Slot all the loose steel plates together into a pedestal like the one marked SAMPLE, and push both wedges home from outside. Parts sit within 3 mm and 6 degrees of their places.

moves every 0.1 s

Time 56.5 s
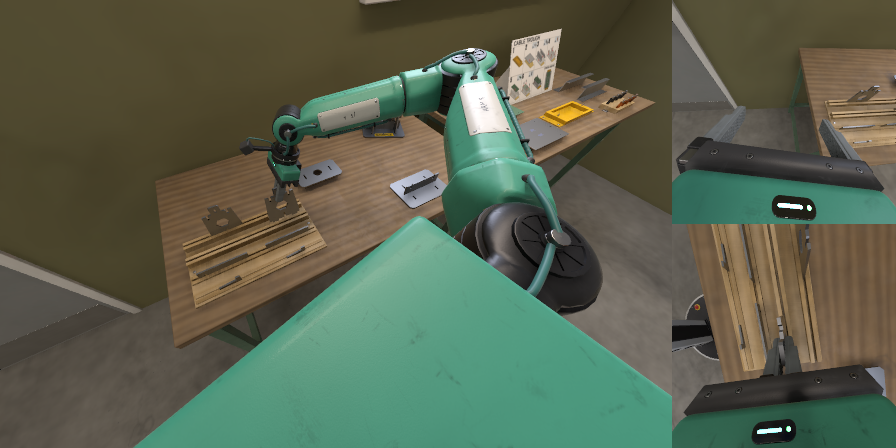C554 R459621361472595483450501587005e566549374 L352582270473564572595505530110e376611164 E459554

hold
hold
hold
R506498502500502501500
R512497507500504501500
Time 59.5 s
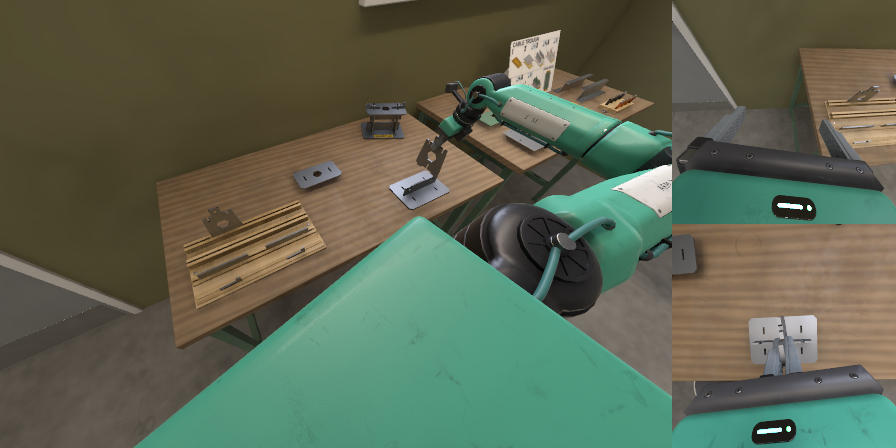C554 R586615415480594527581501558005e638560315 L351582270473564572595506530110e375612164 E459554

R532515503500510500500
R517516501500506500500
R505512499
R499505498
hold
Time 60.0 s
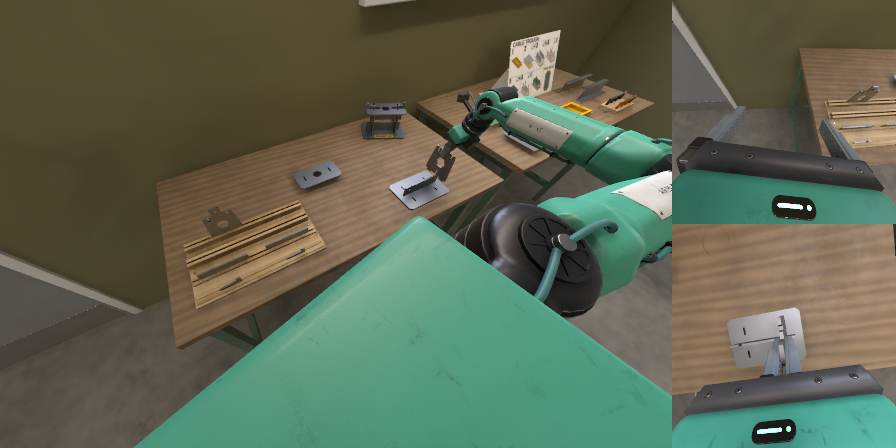C554 R594622416483594529587501550005e638561313 L351583270473564572595506530110e376612164 E459554

hold
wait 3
R499497498
hold
R499497498
hold
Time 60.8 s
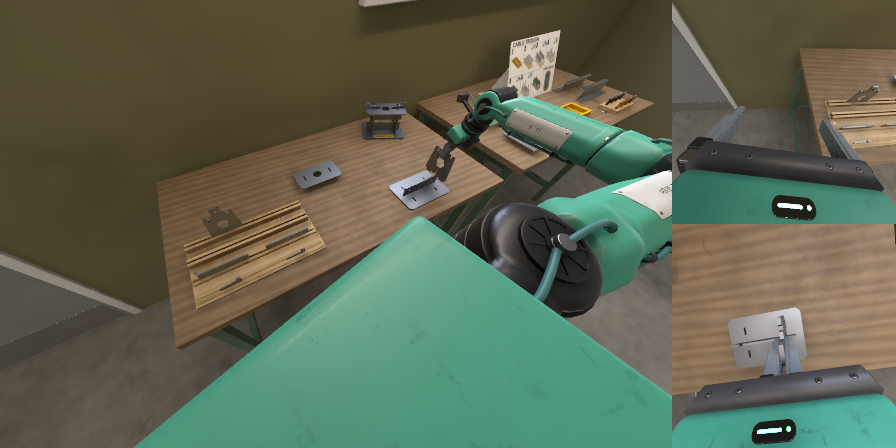C554 R594622416483594529587501550005e638561313 L351583270473564572595506530110e376612164 E459554

hold
hold
R500497498
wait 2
R498502499500500499500
R497506499500499498500
R498509499499499498500
R499510499499500499500
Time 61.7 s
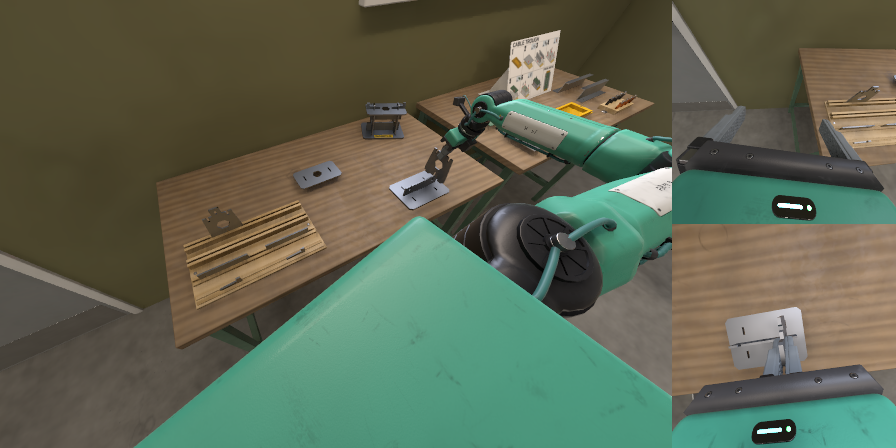C554 R593625416485595528586499551005e638560314 L351583270473564572595506530110e376612164 E459554

R499512499499501499500
R500512499499502499500
R500509500499503499500
R500506499
R501504499500501500500e499502502
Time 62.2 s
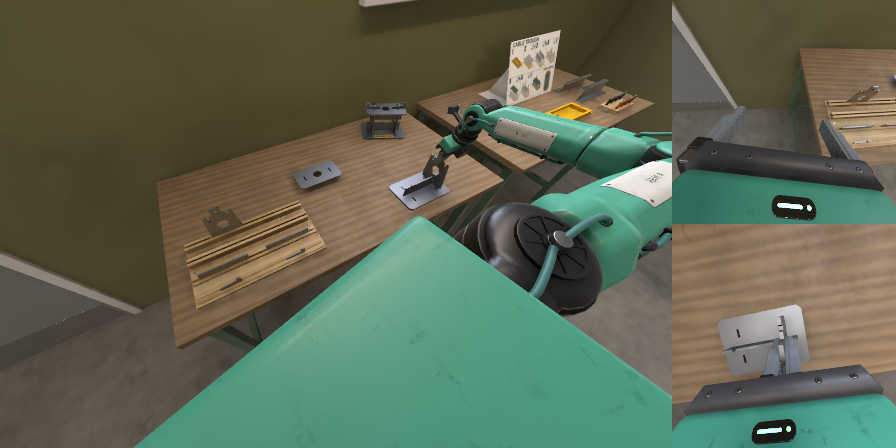C554 R593632416487596526588499548005e637559317 L351583270473564572595506530110e376612164 E459554

R500501499500500500500e499503502
R500499498500498500500
R499498498500496500500
R499499498500496500500
R499499498500496500500
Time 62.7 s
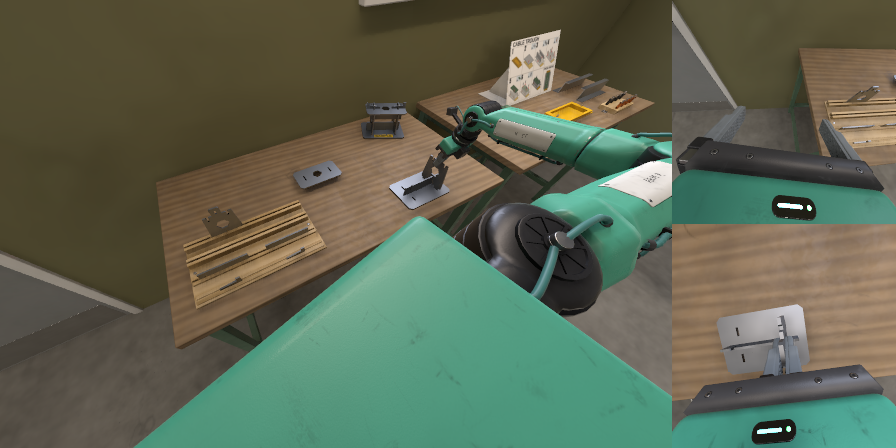C554 R593633416486596525586499551005e636560318 L351582270473564572595506530110e375612164 E459554

R500498498501497500500
R501498498501500501500
R501498498501501501500
R500498498501503501500
R500499498501505500500
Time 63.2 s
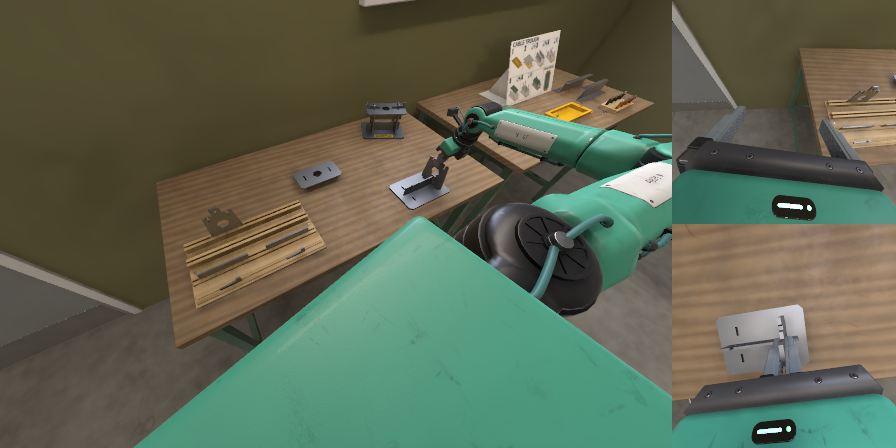C554 R593633416485595527586499551005e637560317 L351582270473564572595506530110e375612164 E459554

R500499498501504500500
R500499498501501501500
R501500498501499501500
R501501498
R500501499500499500500
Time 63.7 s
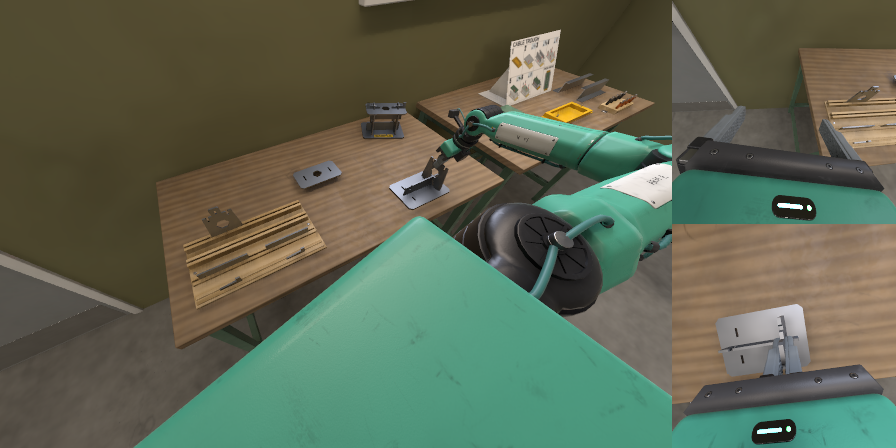C554 R593634416484595528587500550005e637560316 L351582270473564572595506530110e375612164 E459554

hold
R500498498
hold
hold
R500499499500500500517
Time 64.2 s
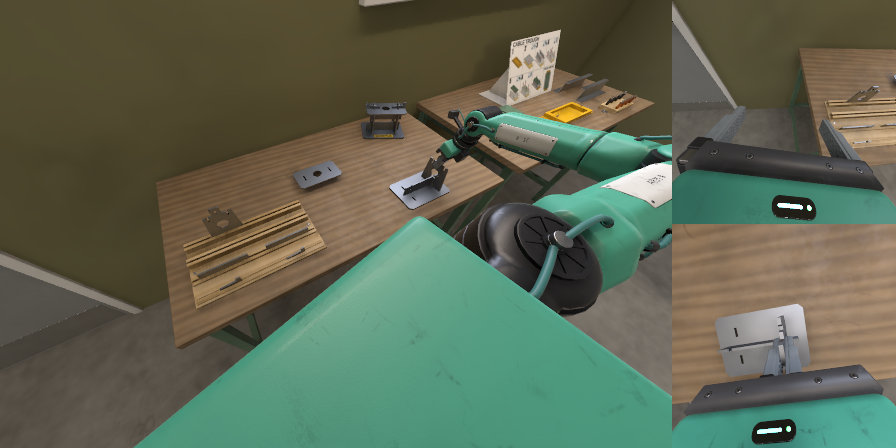C554 R593635416484595528586500550005e637560316 L351582270473564572595506530110e375612164 E459554

hold
hold
hold
hold
hold
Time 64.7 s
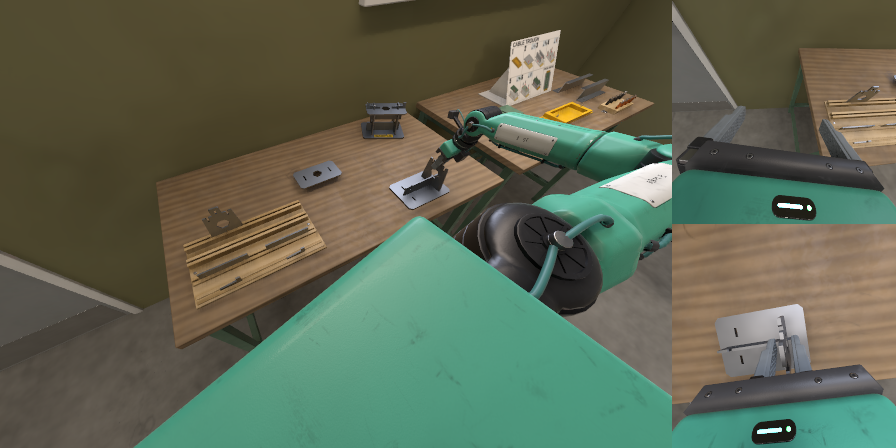C554 R593635416484595528586500550022e637560316 L351582270473564572595506530110e375612164 E459554

hold
R500493498
R500485498
R500474498e502502495
R498466498e502505494
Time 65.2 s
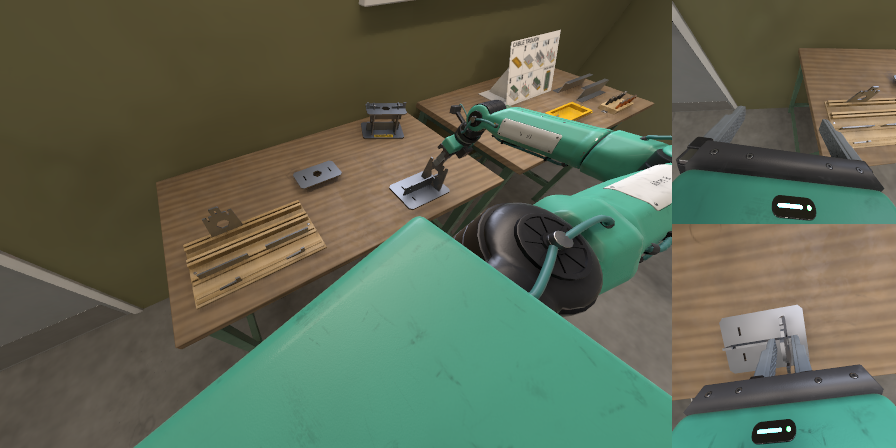C554 R593629416484595528586500550022e638560315 L351582270473564572595506530110e375612164 E459554

R489463497501497500500
R476465495501494500500
R461477492500491500500
R450489491500489500500
R447496490500488500500e490498521
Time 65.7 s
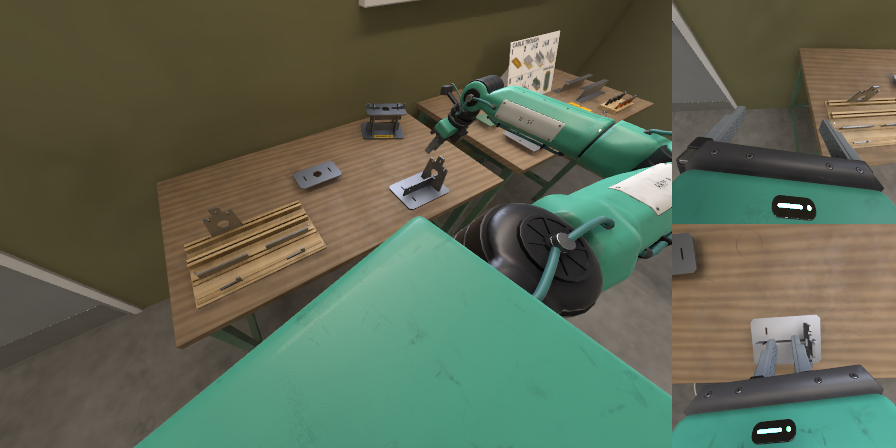C554 R578616413481594527579499561022e636559318 L351583270473564572595506530110e376612164 E459554

R446497490500487500508e490499521
R446497489500487501500e488498523
R447498488500488501500
R447497488500488501500
R447497487500487501500
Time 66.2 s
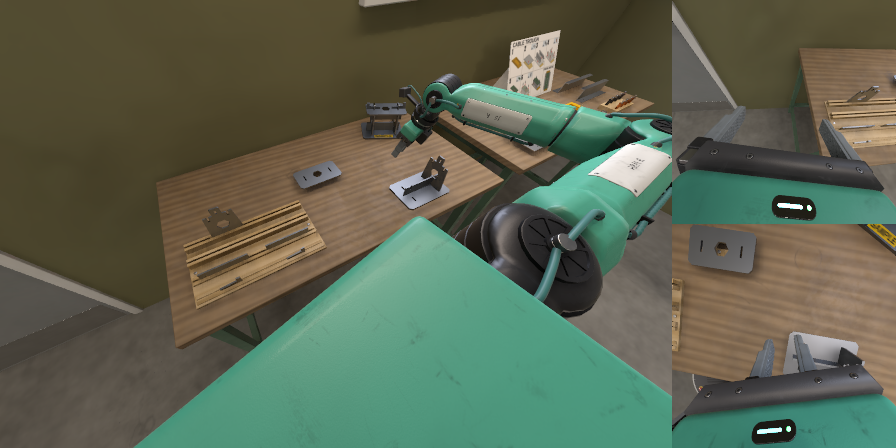C554 R548615407475594521563500578030e630557330 L351583270473564572595506530110e376612164 E459554

R447497487500487501500
R447497486500487501500
R447498485500487501500
R448498485500488501500
R448497484500488501500
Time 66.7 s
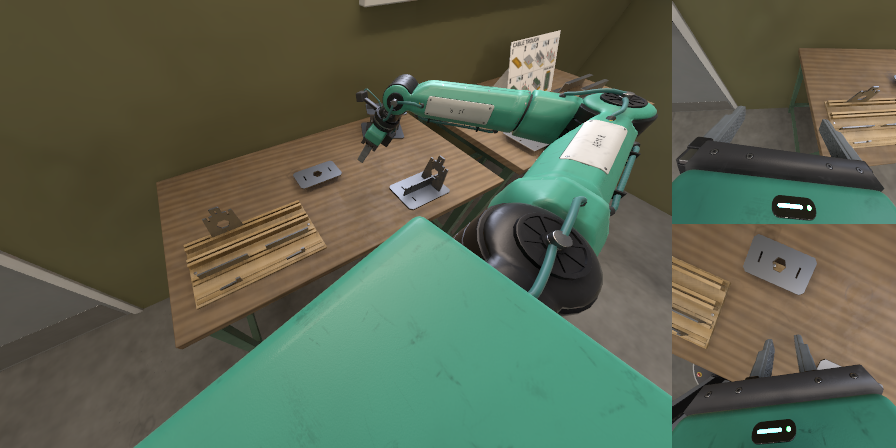C554 R519614400469594514543501591030e618554345 L351583270473564572595506530110e376612164 E459554

R448497483500487501500
R449497482500487501500e467492527
R450497481501487501500e465492526
R449497480501487501500e462492526
R450498480500488501500
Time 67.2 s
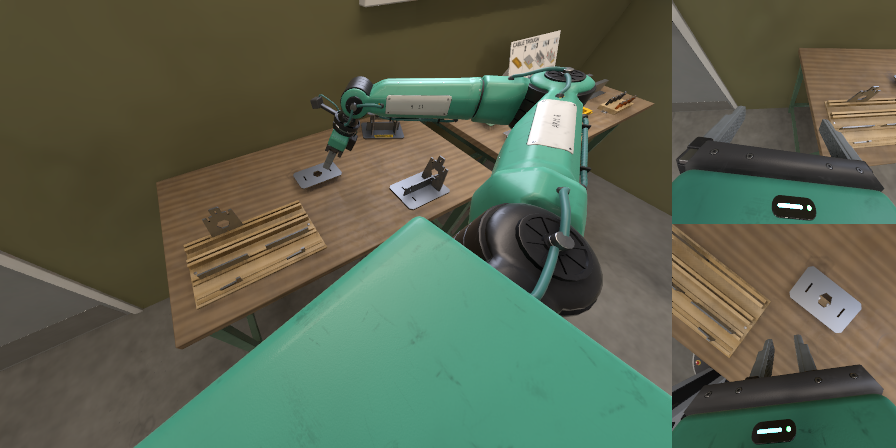C554 R494613391466594507522500598030e600550360 L352583270473564572595506530110e376612164 E459554

R450497479500488501500
R451498478500487501500
R451497478500487501500
R451497477500487501500e454495517
R452498476500488501500e451495515
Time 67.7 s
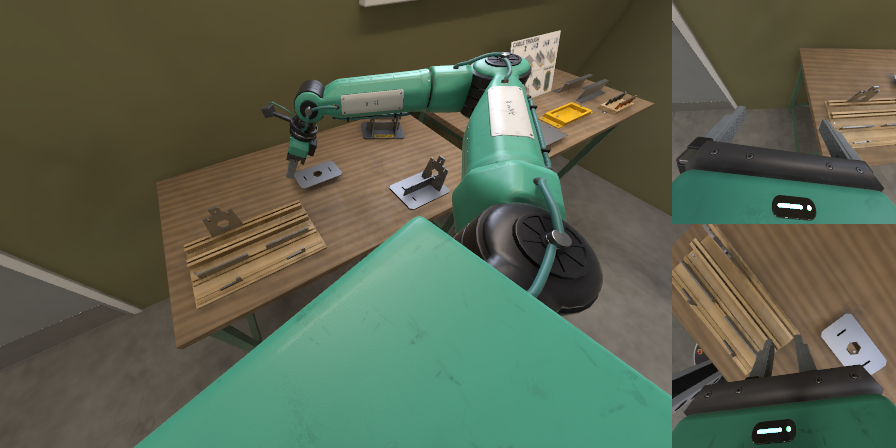C554 R466612380464593498497501600030e576548371 L352583270473564572595506530110e376612164 E459554

R453497476500488501500e452496512 Le500500501
R453498475501487501500e451498509
R453497475501487501500e450501507
R453497475500488501500e450500505
R455498474500488501500
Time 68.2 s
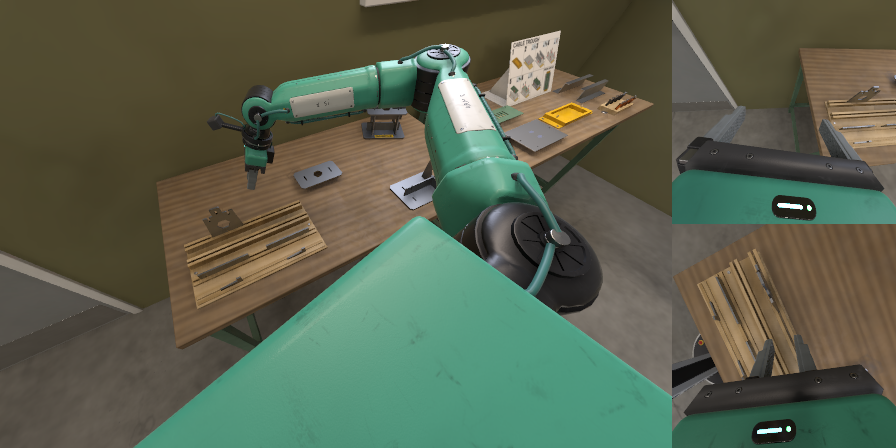C554 R438612365465593489472501596030e550547375 L352583270473564572595506530110e377612164 E459554

R455498473500487501500
R455499474500488501500
R460504478500489501500
R468511482500491501500
R481512489501495501500
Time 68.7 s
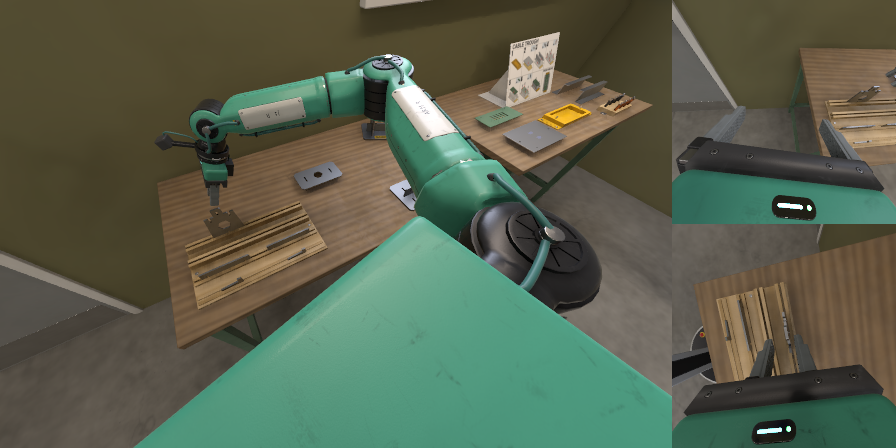C554 R415615352468593481452501587030e526551373 L352584270473564572595505530110e377613164 E459554

R493510495
R500506499
hold
hold
hold
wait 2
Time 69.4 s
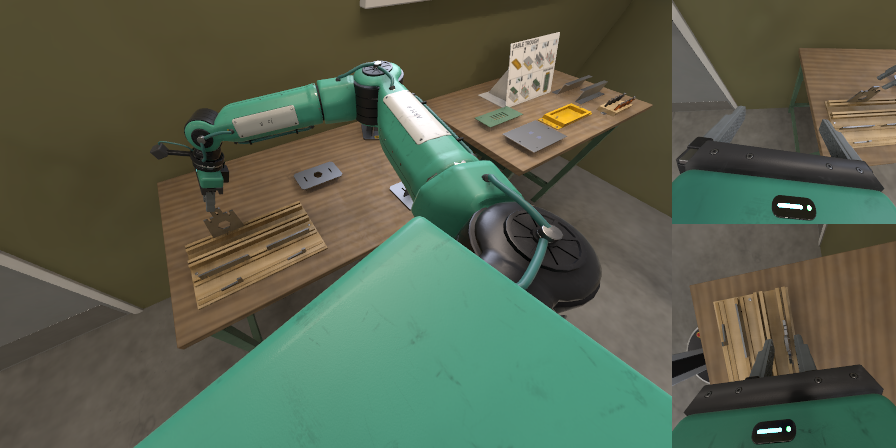C554 R413618351467593482450500587030e523553373 L352584270474564572595505530110e377613164 E459554

R503499500
hold
R503499500
R502499500
hold
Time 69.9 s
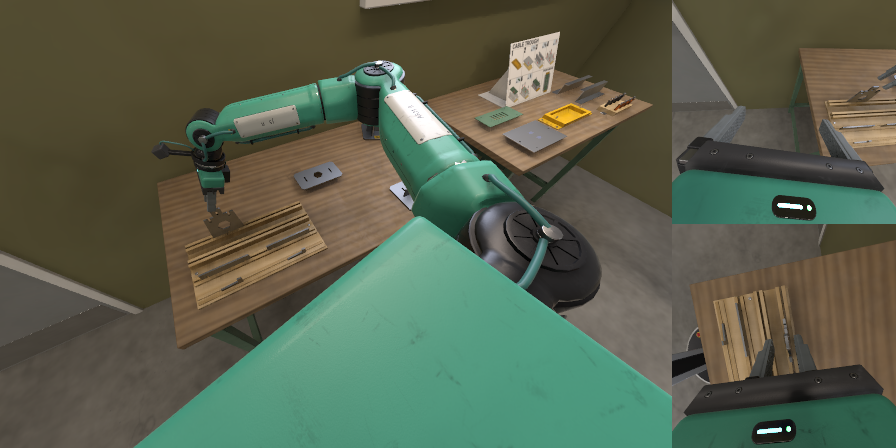C554 R413618351467593482451500587030e524553373 L352584270474564572595505530110e377613164 E459554

hold
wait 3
R499504500500499500500
R497509499500499499500
R497518499
R499526500
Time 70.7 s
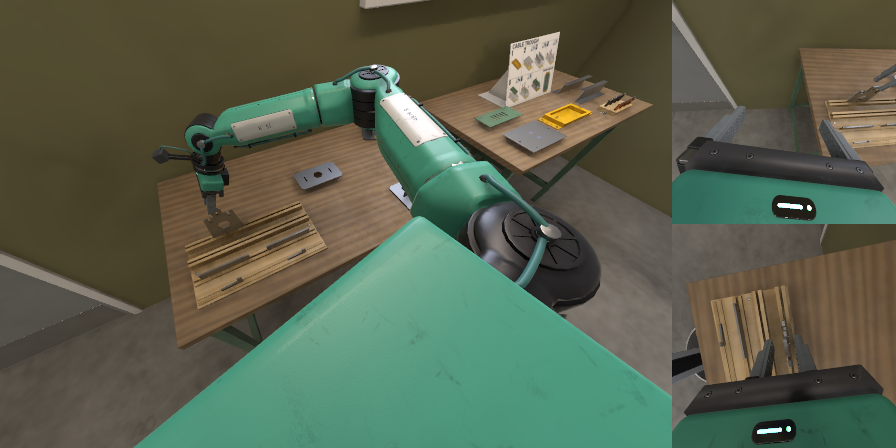C554 R412623351468593481450500586030e522555373 L352584270473564572595505530110e377613164 E459554

R501527500
R502523500
R502516500
R502511500
R501505500
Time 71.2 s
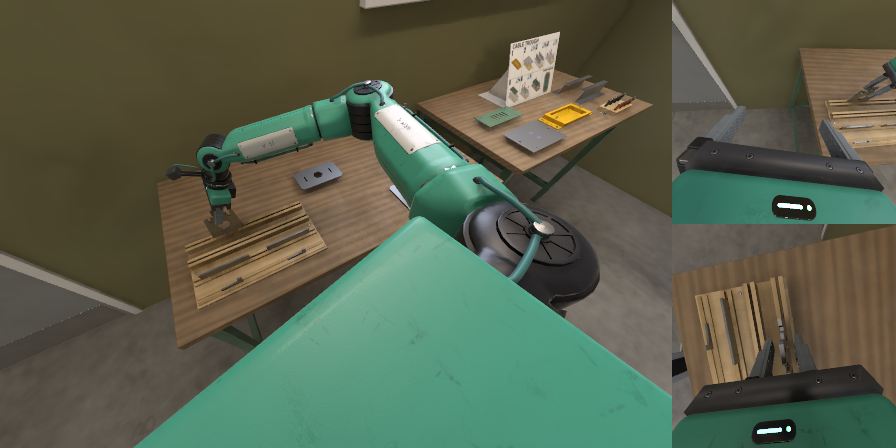C554 R412634351468593481450500586030e521561372 L352584270473564572595505530110e377613163 E459554

hold
hold
R501499499500500500470
hold
R502499500
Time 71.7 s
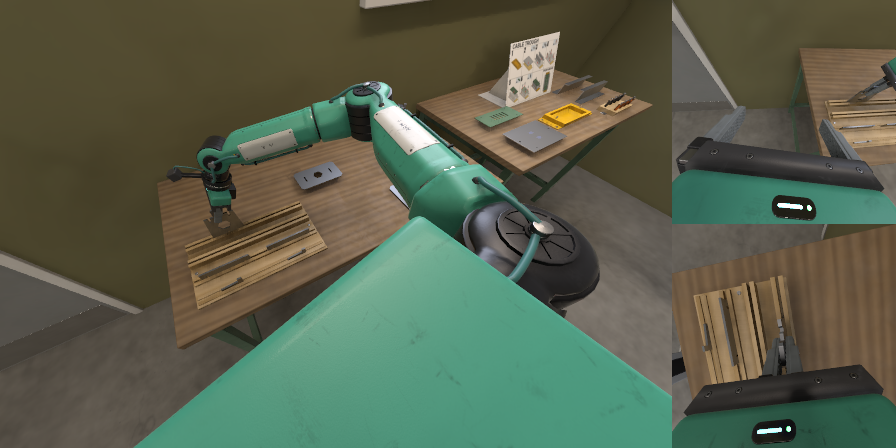C554 R412635351468593481450500586004e520561372 L352584270474564572595505530110e377613164 E459554

hold
R502498500
R501493500
R501487500
R501477499
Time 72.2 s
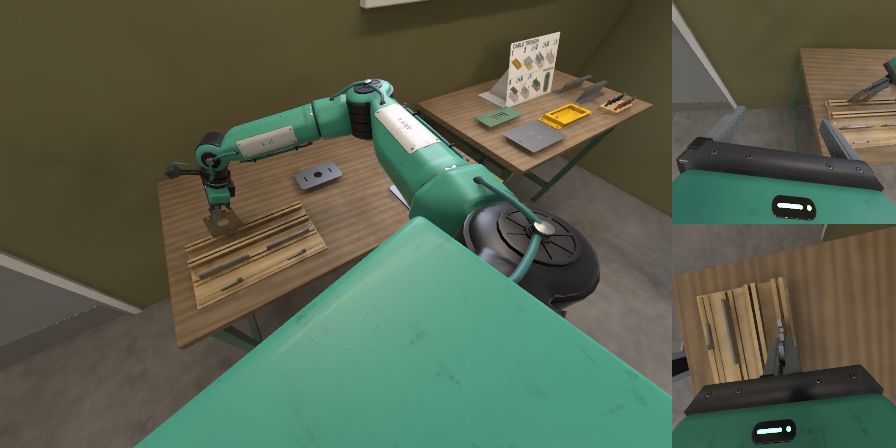C554 R412632351469593481450500586005e521560372 L352584270474564572595505530110e377613163 E459554

R502472499
R502474499
R502482500
R501491500
hold
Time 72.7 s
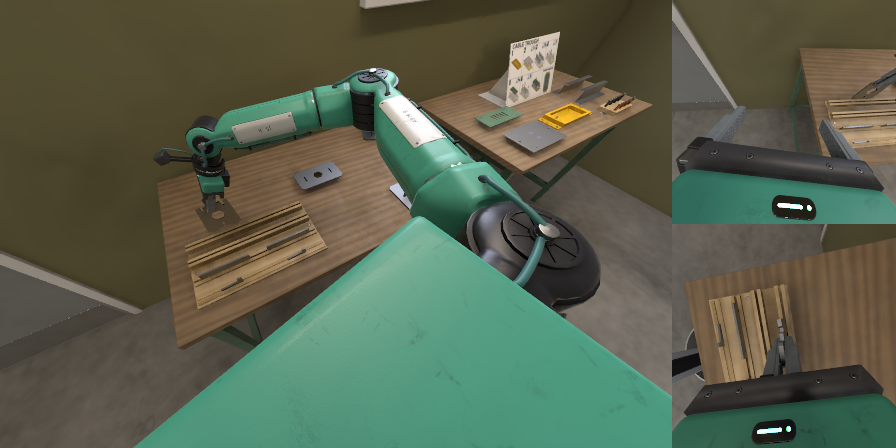C554 R412623351469593481450500586005e522556372 L352584270474564572595505530110e377613163 E459554

hold
hold
R508497502500502501500
R515497507500504501500e511497503
R526497513500507500500e523494505
R536496518500511500500e534494506
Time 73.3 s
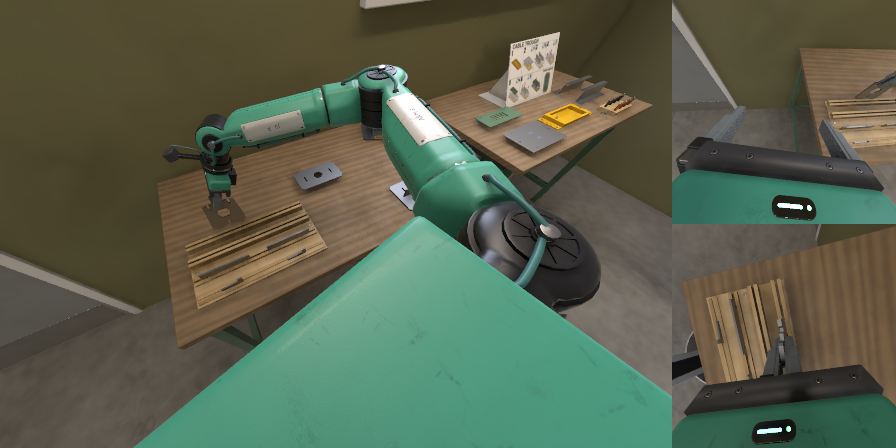C554 R418622354467593484455500589005e528554374 L352584270474564572595505530110e378613163 E459554

R544496523500514500500e545496506
R548495526500515500500e549497504
R550496526500515500500e550496501 Le499499501
R551496525500515500500e549497498
R551496524500515500500e549497495
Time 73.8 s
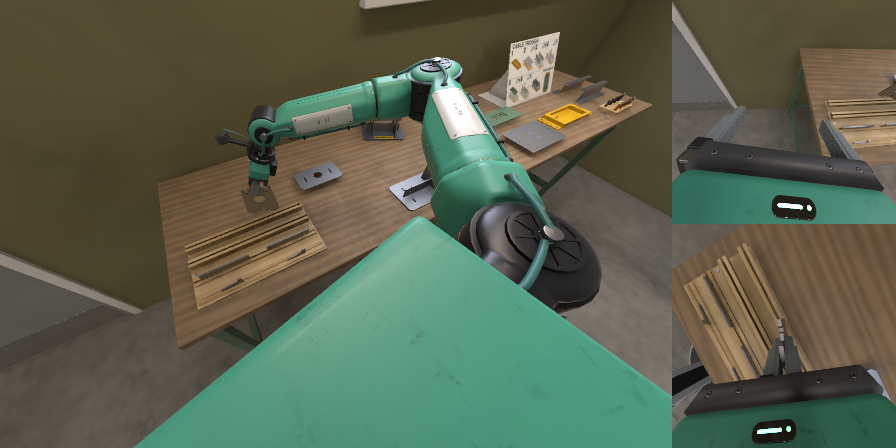C554 R442621368463593494482500598005e555552375 L352584270474564572595505530110e377613163 E459554

R551496524500515500500e550496492
R552496522499515500500 Le499501503
R552495521499516500500
R552495520500515500500
R554497519500515499500
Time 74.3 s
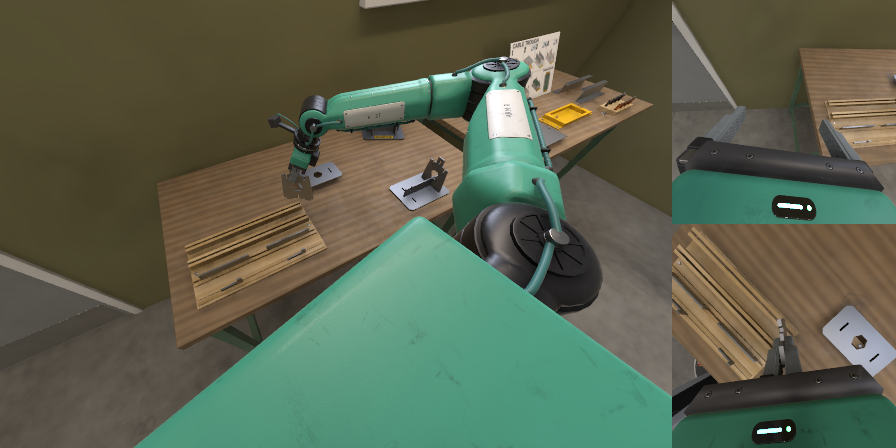C554 R470619381463593504511500599005e583550369 L352584270474564572595506530110e377613163 E459554

R554496518500515500500
R554496517500515500500
R554496515500515500500
R554496514500515500500
R554496513500515500500
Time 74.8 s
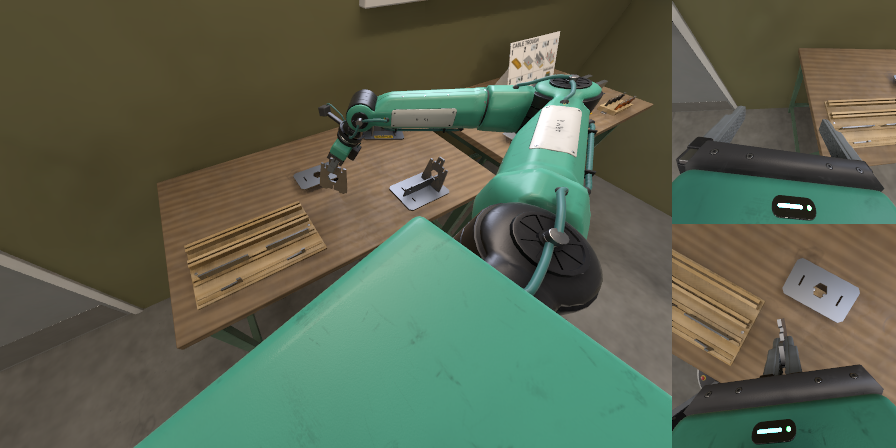C554 R500618391465593514539500592005e607553355 L352584270473564572595506530110e377613163 E459554

R555495512500515500500
R556496510500515500500
R555496509500515500500
R555496508500515500500
R556496507500514499500e526506464
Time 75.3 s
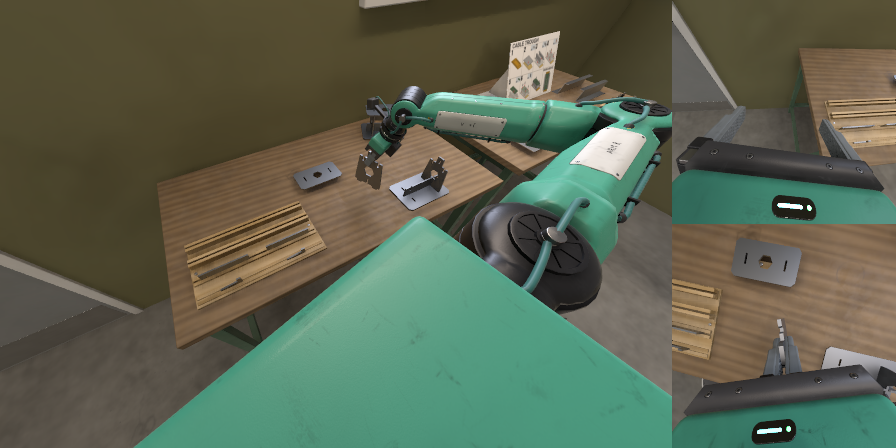C554 R527617397470593523561501579005e626555336 L351584270473564572595506530110e376613164 E459554

R556495506500514499500e523509465
R556495505500515500500
R556497505500515500500
R555499505500514500500
R547507504501512500500
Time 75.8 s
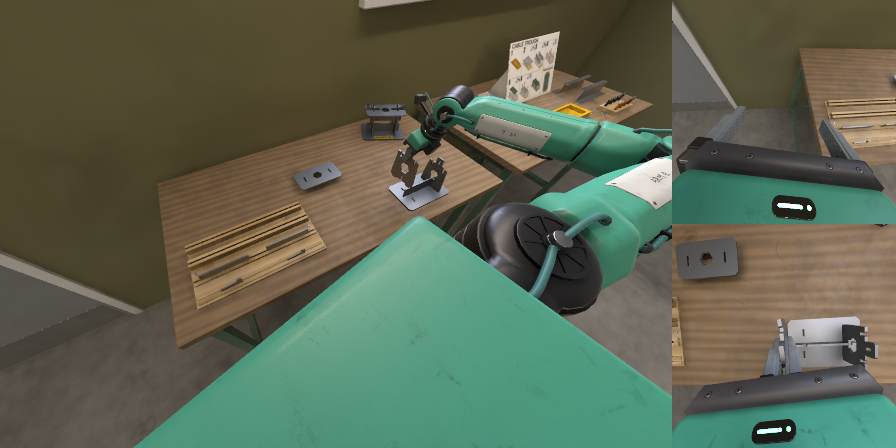C554 R560616402478593530582500558005e637559317 L351584270473564572595506530110e376613164 E459554

R536515503501509500500e506503484
R519516501500505500500e502503494
R506513499e499501501
R500506499e499500502
R500500498
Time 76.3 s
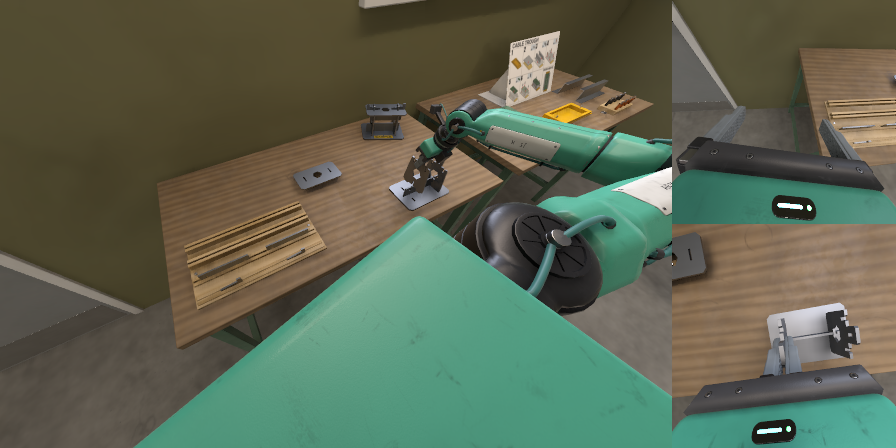C554 R570624403481593532586500550005e639559312 L351584270473564572595506530110e376613164 E459554

hold
hold
hold
hold
R499498498
R498497498
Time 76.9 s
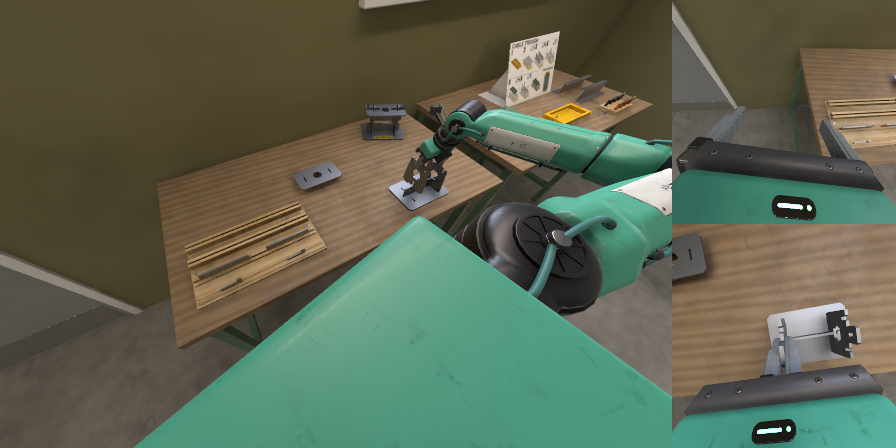C554 R570624403481593532586500550005e639559312 L351584270473564572595506530110e376613164 E459554

R498497498
hold
R500498498
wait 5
R500501499500500499500
R499504500
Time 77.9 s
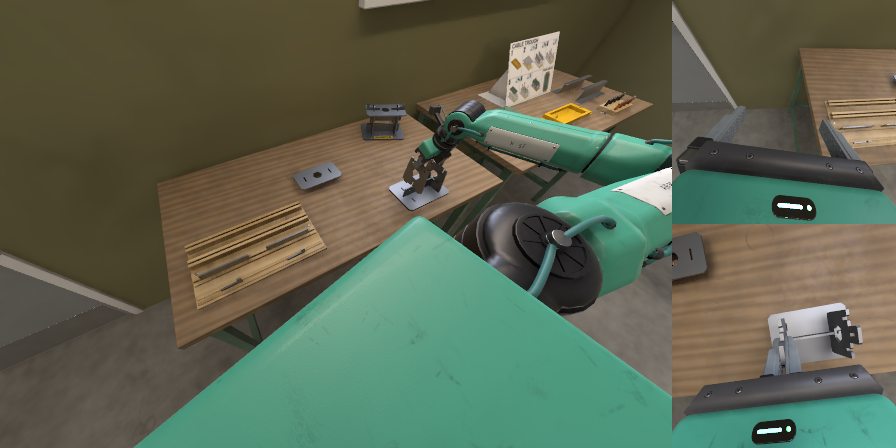C554 R569624402481593532586500550005e639559313 L351584270473564572595506530110e376613164 E459554

R499508500500501499500
R499510500499501499500
R499511500498501499500
R500512500
R500510499499502499500
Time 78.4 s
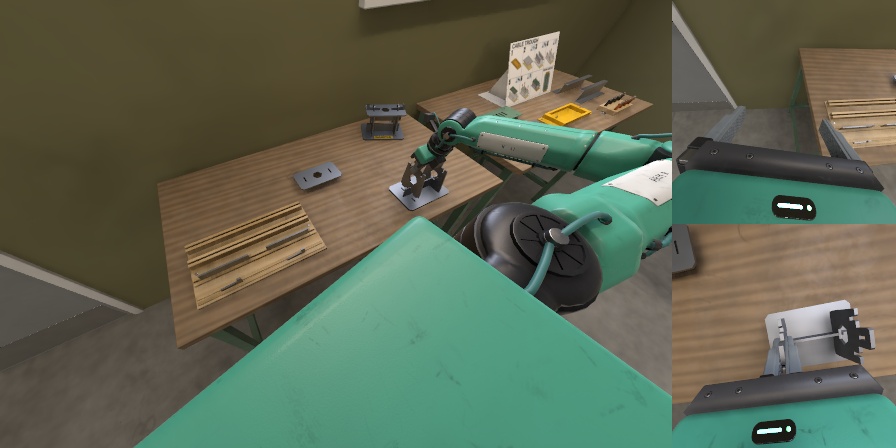C554 R569631403483594531587499549005e637558316 L351584270473564572595506530110e376613164 E459554

R501507499499503499500
R500504499
R500502498
R500499498501498500500
R499498498500496500500
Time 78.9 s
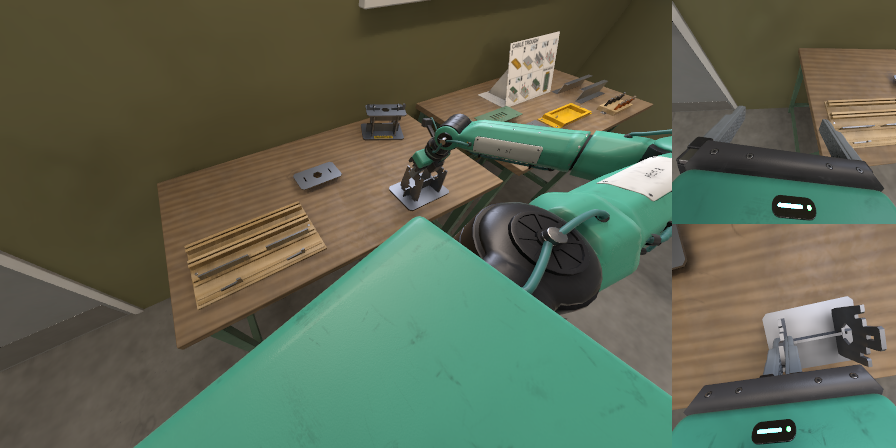C554 R569635403484594530588499548005e637557318 L351584270473564572595506530110e376613164 E459554

R499498498500495500500
R499498498500495500500
R500498498501498501500e501505497
R501499498e502504496
R501499498501502501500
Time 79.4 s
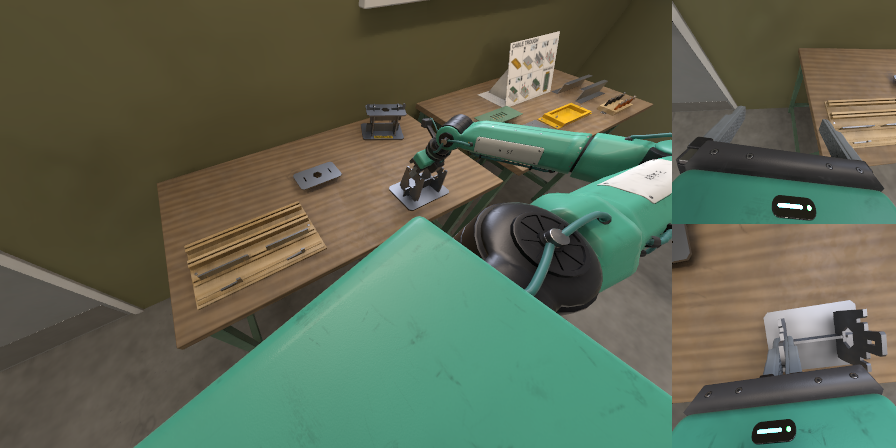C554 R569635403482594530585499552005e637558317 L351584270473564572595506530110e376613164 E459554

R500498498501504500500
R500498498501504500500
R500499498500504501500
R500499498500502501500
R501500498501499501500
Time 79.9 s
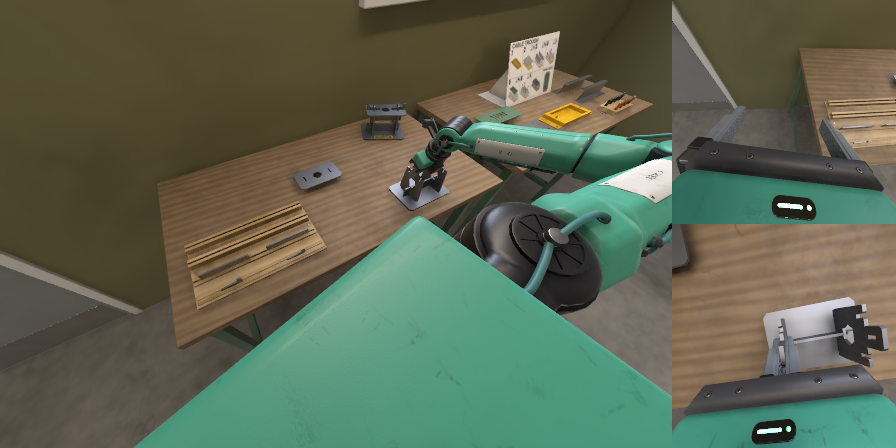C554 R569635403483593532587499549005e637558317 L351584270473564572595506530110e376613164 E459554

R501502498
R500502499
hold
hold
R500498498501499500500
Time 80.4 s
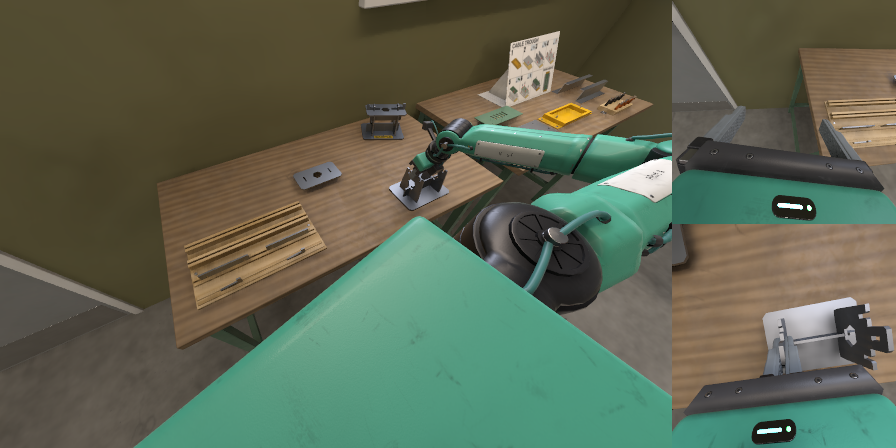C554 R569636403482593532587500549005e637558316 L351584270473564572595506530110e376613164 E459554

hold
hold
R500499499500500500517
hold
hold
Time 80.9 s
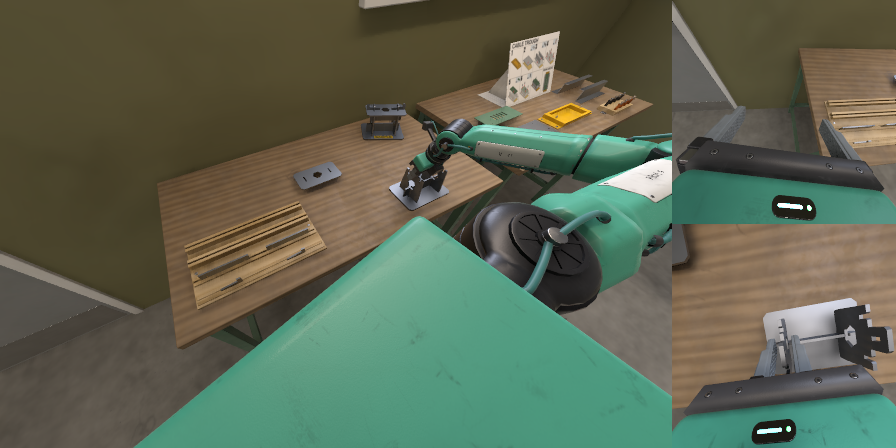C554 R569636403482593532587499550022e637558317 L351584270473564572595506530110e376613164 E459554

hold
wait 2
R501493499
R501486499
R500475498
R498466498e502502495
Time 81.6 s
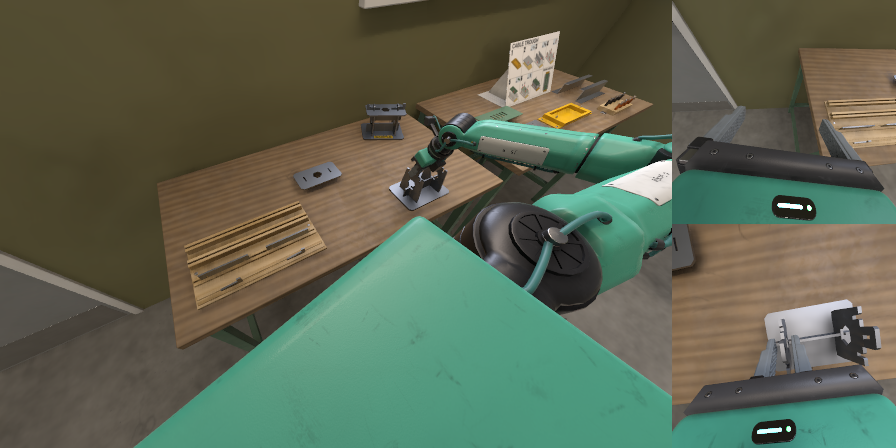C554 R569632403482593532587499550022e638558315 L351584270473564572595506530110e376613164 E459554

R488465498500496500500e499503502
R476470497500491500500e494502512
R462484497500486499500e490499522
R451498496500483499500
R447506495500481499500
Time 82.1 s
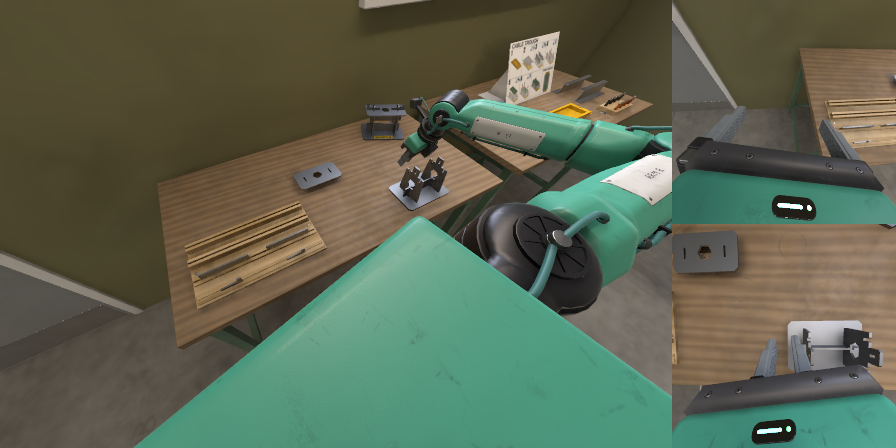C554 R553619402477593528575499566022e634558323 L351584270473564572595506530110e376613164 E459554

R447507494500481499506
R448507492500481500500
R448508489500481500500
R449508486500481500500
R450507484500481500500
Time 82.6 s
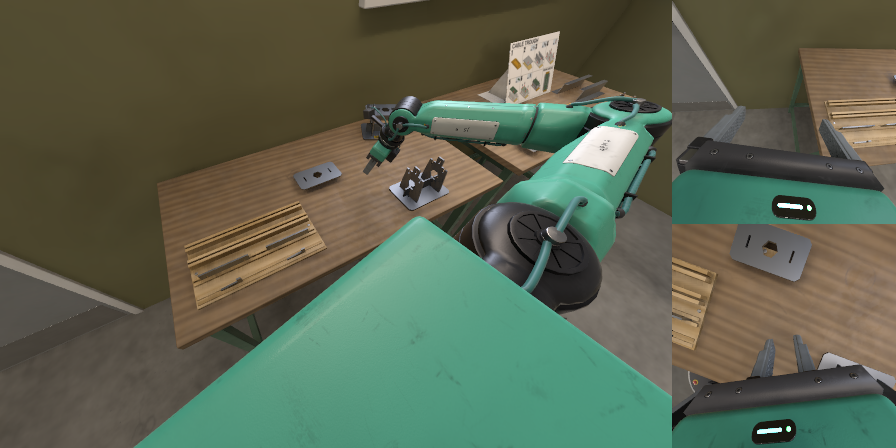C554 R525624397470594518547498588028e622555341 L351584270473564572595506530110e376613164 E459554

R451507481500481499500
R452507478500480499500
R453508474500480500500e467497528 Le500501501
R455507471500481500500
R457506469500482500500
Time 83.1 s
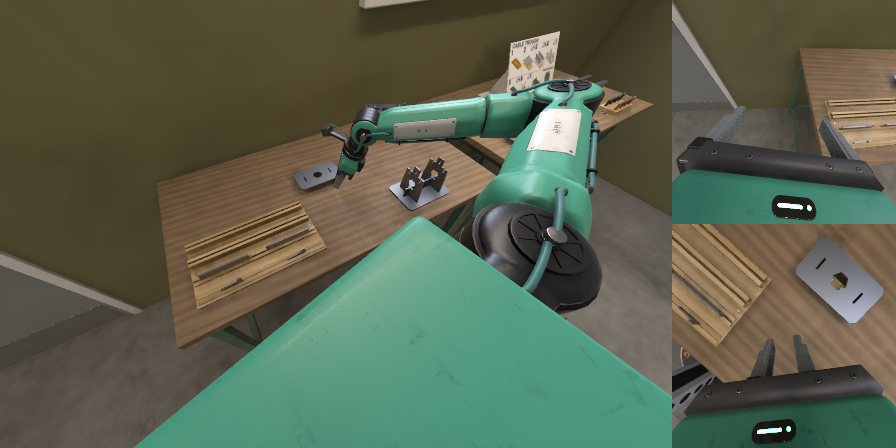C554 R499629384467594506512498599028e605554357 L352584270473564572595506530110e377613164 E459554

R459508466499482499500
R461507465499482499500
R463507463500483500500e462499521
R465507461500483500500
R465507459500483500500
